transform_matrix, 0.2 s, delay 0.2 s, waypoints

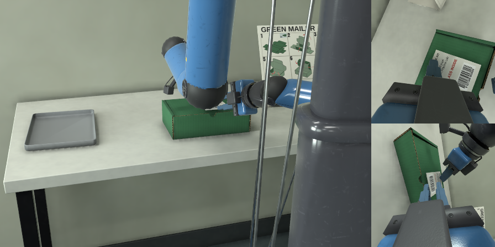R 449 167 108, 75 53 -39, 41 10 91, 18. L 571 211 93, 50 -43 -76, -85 -44 -31, 0. Base. Camera -817 270 537, 93 1 -36, 0 -100 0
right matrix: -0.521 0.408 0.750 0.449 0.841 0.097 0.532 0.167 0.144 0.908 -0.393 0.108; gripper: 0.018
left matrix: 0.198 -0.846 0.495 0.571 -0.792 -0.435 -0.428 0.211 0.577 -0.308 -0.756 0.093; gripper: 0.000
base: 0.000 0.000 0.000

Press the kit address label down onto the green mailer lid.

right matrix: -0.505 0.499 0.704 0.439 0.845 0.119 0.521 0.117 0.176 0.858 -0.482 0.128
left matrix: 0.202 -0.848 0.491 0.566 -0.792 -0.436 -0.427 0.211 0.576 -0.303 -0.759 0.103
